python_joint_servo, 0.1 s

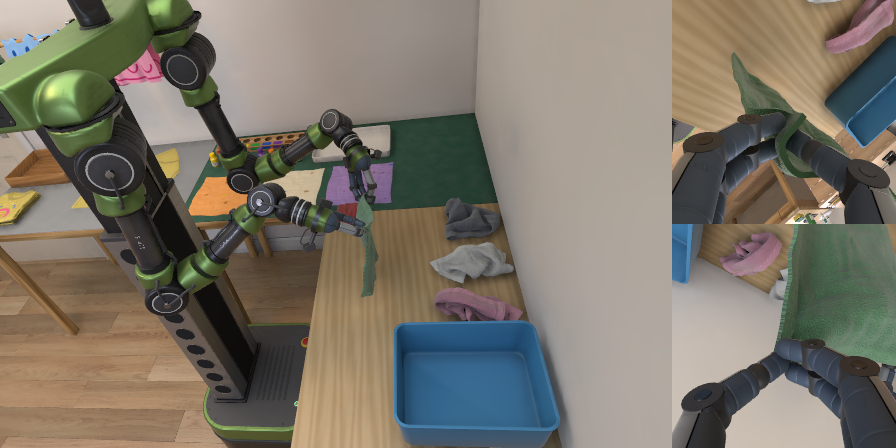R joints -23 -14 139 -40 -65 -96, 510 -110 326, 70 31 -64, -58 77 -26, 0, tips 0 -5 143, 12 3 144, -12 7 145. L joints 3 0 119 56 -76 143, 511 83 259, 14 -49 -86, 62 -63 46, 0, tips 0 7 143, 12 -7 145, -12 -8 145. Torso joints 718. Base. Camera 651 -893 1062, -18 73 -66, 98 9 -17
right.servo_j([-0.393, -0.240, 2.419, -0.703, -1.132, -1.683])
right.gripper.move(0.000)
right.move_thumb(0.000, -0.005, 0.143)
right.move_index(0.012, 0.003, 0.144)
right.move_middle(-0.012, 0.007, 0.145)
left.servo_j([0.046, -0.005, 2.084, 0.976, -1.330, 2.488])
left.gripper.move(0.000)
left.move_thumb(0.000, 0.007, 0.143)
left.move_index(0.012, -0.007, 0.145)
left.move_middle(-0.012, -0.008, 0.145)
torso.move(0.718)
base.move(0.000, 0.000, 0.000)

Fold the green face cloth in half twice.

right.servo_j([-0.439, -0.245, 2.398, -0.802, -1.200, -1.617])
right.move_thumb(0.000, 0.005, 0.138)
right.move_index(0.012, -0.002, 0.141)
right.move_middle(-0.012, -0.002, 0.141)
left.servo_j([0.029, -0.053, 2.171, 0.911, -1.287, 2.481])
left.move_thumb(0.000, -0.003, 0.138)
left.move_index(0.012, 0.001, 0.142)
left.move_middle(-0.012, 0.002, 0.141)
base.move(0.000, 0.000, 0.001)
